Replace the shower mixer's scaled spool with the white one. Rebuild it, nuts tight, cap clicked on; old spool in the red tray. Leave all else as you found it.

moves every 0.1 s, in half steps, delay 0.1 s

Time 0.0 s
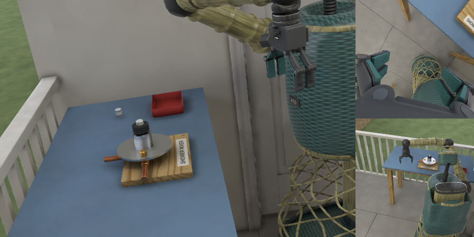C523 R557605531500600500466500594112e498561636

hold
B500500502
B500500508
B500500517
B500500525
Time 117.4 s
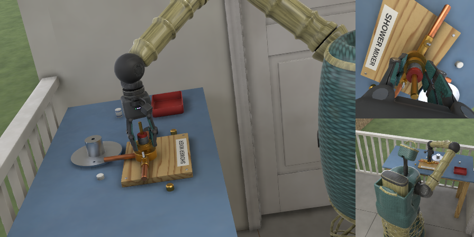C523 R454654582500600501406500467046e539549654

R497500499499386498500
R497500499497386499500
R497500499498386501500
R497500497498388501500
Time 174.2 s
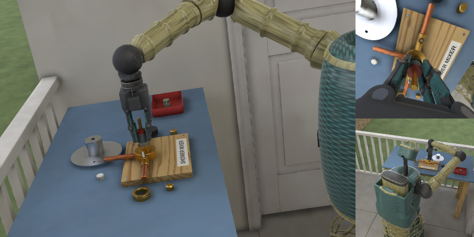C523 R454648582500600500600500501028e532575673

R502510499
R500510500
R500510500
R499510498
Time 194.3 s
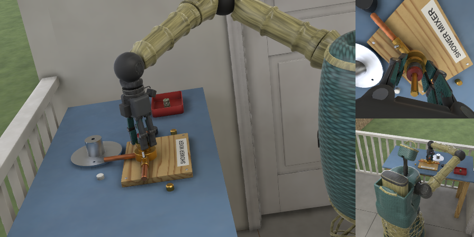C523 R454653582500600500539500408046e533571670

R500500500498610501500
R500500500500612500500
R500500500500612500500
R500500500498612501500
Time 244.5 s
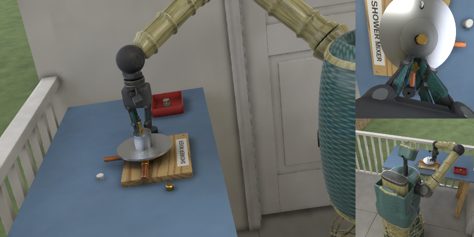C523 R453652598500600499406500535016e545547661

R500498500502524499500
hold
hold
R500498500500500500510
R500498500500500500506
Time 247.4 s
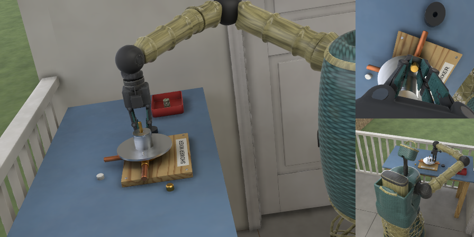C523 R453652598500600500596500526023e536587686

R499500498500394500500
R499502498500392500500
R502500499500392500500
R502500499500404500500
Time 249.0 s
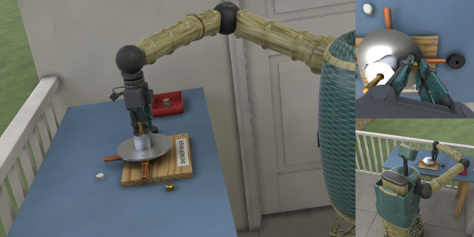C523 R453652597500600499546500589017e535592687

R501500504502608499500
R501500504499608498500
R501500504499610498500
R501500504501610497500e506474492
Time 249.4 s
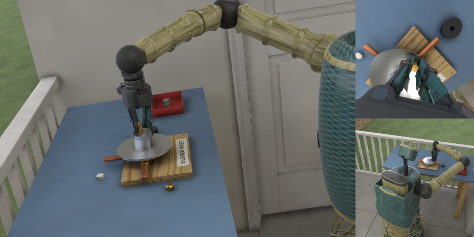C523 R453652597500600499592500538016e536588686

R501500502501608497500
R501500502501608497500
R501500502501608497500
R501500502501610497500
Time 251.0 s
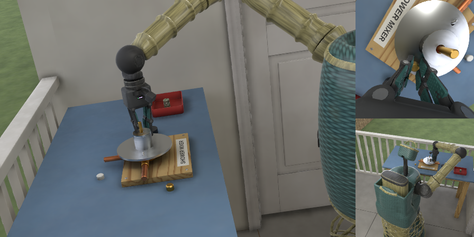C523 R453652598500600499402500479016e544554668

R500498500501612497500e510454454
R500498500502578499500
R500498500502534499500
hold
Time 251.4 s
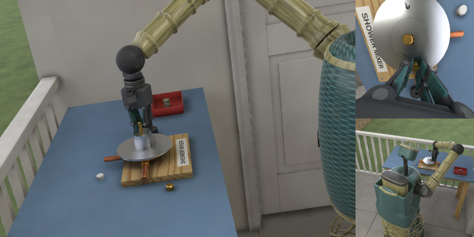C523 R453652598500600499410500544016e545547661

hold
R500498500502500499510
R500498500502500499506
hold
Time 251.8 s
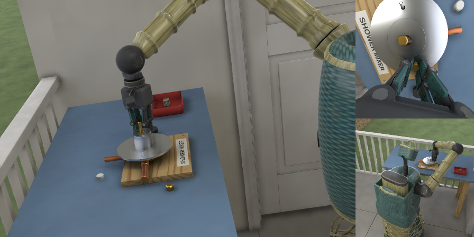C523 R453652598500600500411500545027e545547660

hold
R500500500500486500500
R500500500500444500500
R501500502500406500500
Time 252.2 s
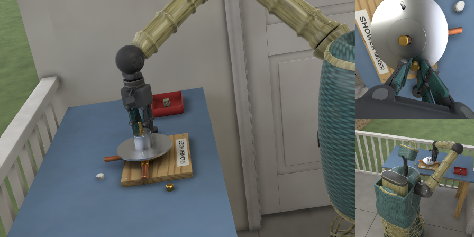C523 R453652598500600500407500537023e545549663

R501502502500390500500
R500500500500388500500
R501500497500388500500
R500500500500388500500
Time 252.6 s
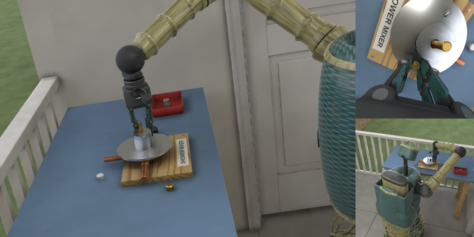C523 R453652598500600500405500467023e543557670

R500502500500390500500
R500500500500394500500
R500500500500394500500
R500500500500394500500
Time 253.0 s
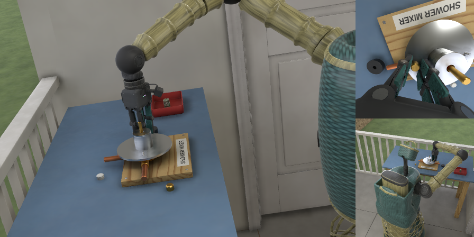C523 R453652598500600500468500405023e540568678

R500500500500392500500e491544522
R499500498500392500500
R500500500500394500500
R502500499500394500500
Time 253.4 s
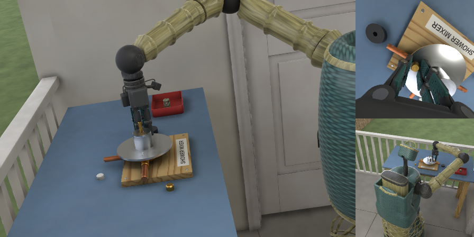C523 R453652598500600500546500411023e538577682

R502502499500394500500
R500502500500394500500
R500500500500392500500
R500498500500392500500
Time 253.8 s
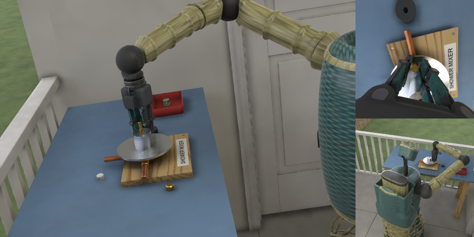C523 R454652598500600500592500461023e537582684

R500500500500394500500e493532511
R500500500500394500500
R499502498500394500500
R499500498500394500500
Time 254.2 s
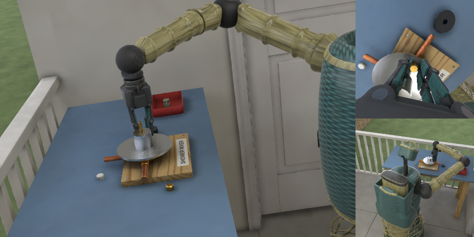C523 R453652598500600500592500539023e536588686

R502500499500392500500e494530506
R500500500500392500500
R500500500500410500500
R500500500501452502500
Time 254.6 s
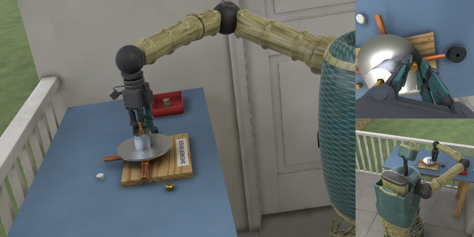C523 R453652598500600500528500596023e534595687

R502500499
R502500499500498500500
hold
hold
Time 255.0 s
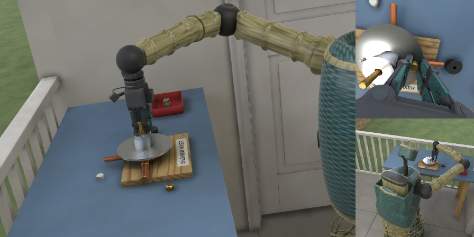C523 R453652598500600500515500599023e535595688

R500500500500500500477
hold
hold
hold
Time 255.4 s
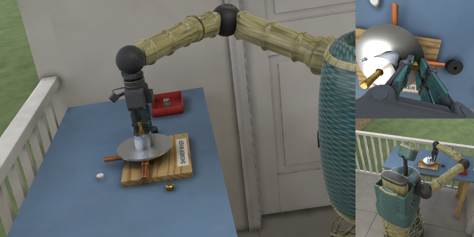C523 R453652597500600499514501599017e534595688

R501500504502518499500
R501500504502558499500
R501500504502590499500e503482497
R501500504502602499500
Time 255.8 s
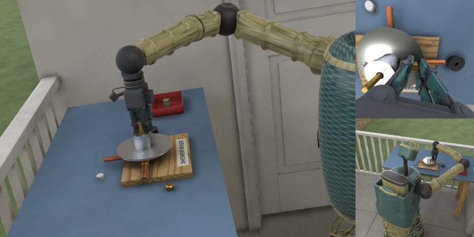C523 R453652597500600500541500591017e535593687

R501500504500604500500
R501500504499606498500
R501500504499606498500
R501500504501606497500
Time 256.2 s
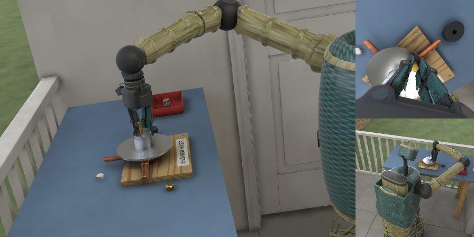C523 R453652597500600499593500537016e536587686

R501500502502606499500e505474490
R501498502502606499500
R501498504501606497500
R501498504501606497500
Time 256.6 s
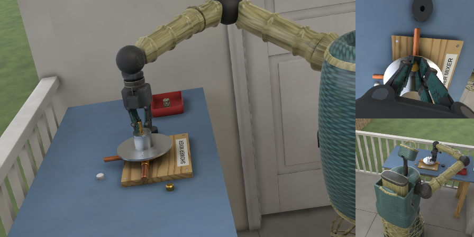C523 R453652597500600500592500462016e537582684

R501498504499606498500
R501498502500608500500
R501498502501610497500
R501498502501610497500e505468484
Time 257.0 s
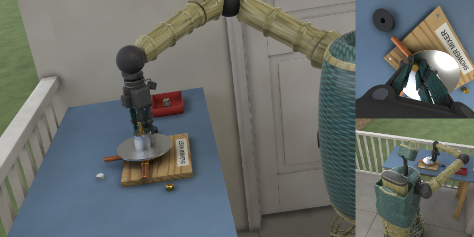C523 R453652597500600499538500408016e539574681

R501498502502610499500
R501498502500610500500
R501498502500610500500
R501498502500588500500
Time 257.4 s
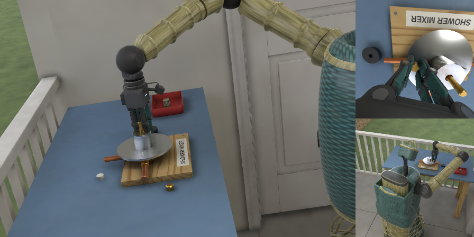C523 R453652598500600500459500409016e541566677

R501498502499556498500
R501498502499536498500
R501498502502530499500
R501498502502530499500
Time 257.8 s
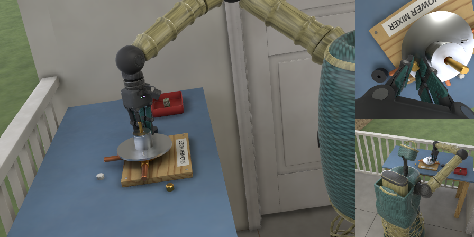C523 R453652598500600499426500433016e542562674

R501498502502532499500
R501498502502530499500
R501498502500530500500
R501498502500530500500
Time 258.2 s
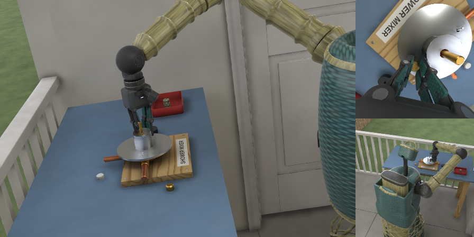C523 R453652598500600500414500448016e542560673

R501498502502530499500
R501498502502530499500
R501498502500532500500
R501498502500532500500
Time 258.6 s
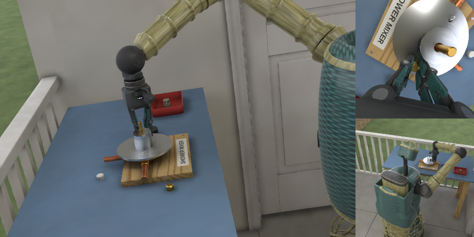C523 R453652598500600500405500469016e543557670

R501498502502530499500
R500498500502530499500
R500498500499530498500
R501498502499530498500
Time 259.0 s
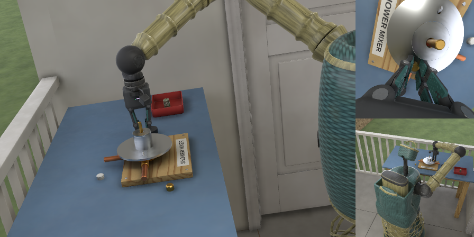C523 R453652598500600500400500494016e544554667

R501498502502530499500
R501498502502530499500e501490489
R500498500502530499500
R500498500500530500500
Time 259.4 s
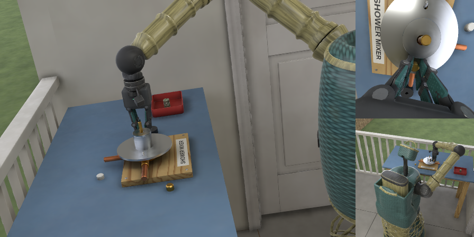C523 R453652598500600500401500517016e544551665

R500498500500530500500
R500498500502530499500
R500498500499530498500
R500498500500522500500
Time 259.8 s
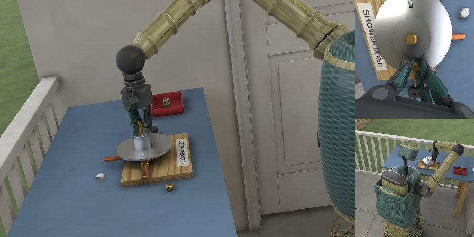C523 R453652598500600500408500538016e545549663

hold
hold
R500498500502500499510
R500498500502500499506
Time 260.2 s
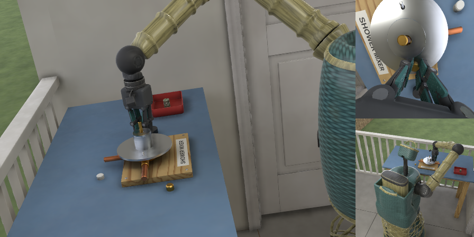C523 R453652598500600500411500545016e545548662

R500500500500498500500
R500500500500466500500
R502500499500422500500
R500500500500396500500
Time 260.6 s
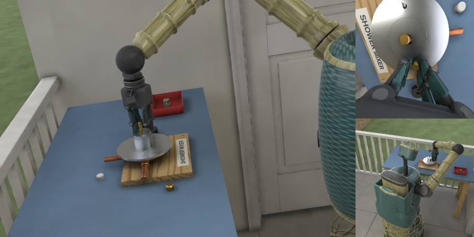C523 R453652598500600500404500528023e544551665

R500500500500388500500
R500500500500388500500
R500500500500388500500
R500500500500390500500
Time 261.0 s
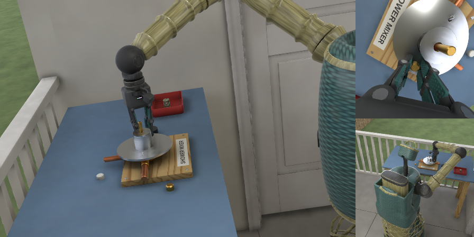C523 R453652598500600500414500449023e542561673

R500502500500392500500
R500502500500394500500
R500500500500394500500
R500498500500416500500
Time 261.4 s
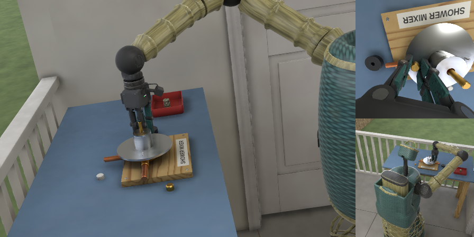C523 R453652598500600500478500402023e540570679

R500500500500458500500
hold
hold
R501500497500502500477
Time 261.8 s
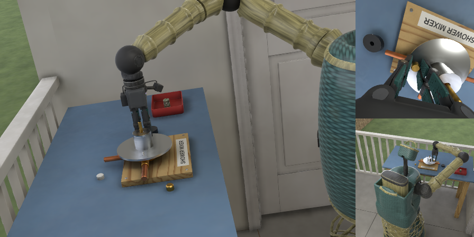C523 R453652598500600500506500400023e539572680

hold
hold
hold
R499498503500504500500
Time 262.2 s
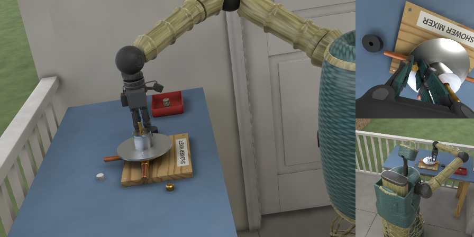C523 R454652597500600500506500400017e539572679

R499498503500522500500e503500501
R501498502500544500500
R501498502500556500500
R501498502500558500500
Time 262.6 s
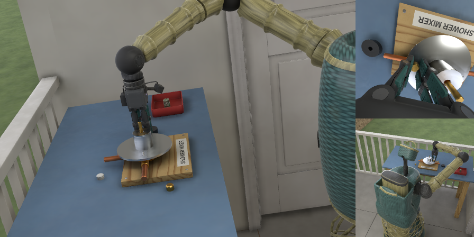C523 R454652597501600500485500401017e540570678

R501498502500556500500
R501498502500556500500
R501498502500558500500
R501498502502558499500
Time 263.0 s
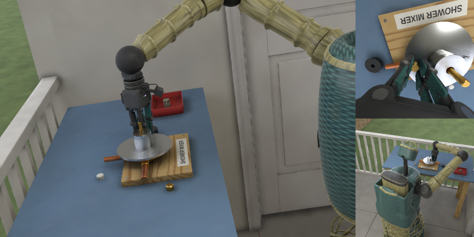C523 R453652598500600499446500416017e541565676

R501500502502558499500
R501500502502556499500
R500500500500492500500
hold
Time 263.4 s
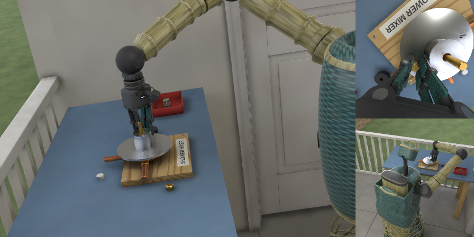C523 R453652598500600500421500439017e542563674

hold
hold
hold
R500500500500512500500
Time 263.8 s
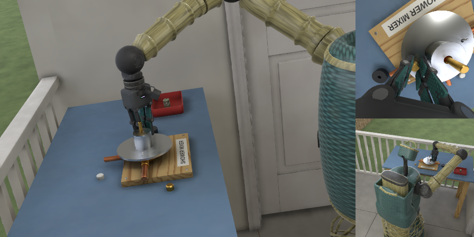C523 R453652598500600499429500430016e541563674

R500500500500522500500
R500500500500518500500
hold
hold
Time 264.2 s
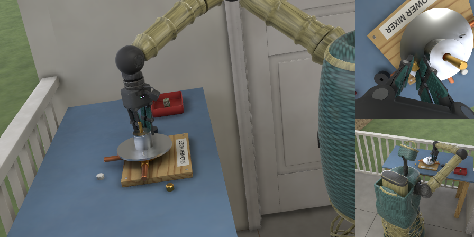C523 R453652598500600499423500437016e542562674

R500500500500502500510
R500500500500502500506
hold
hold
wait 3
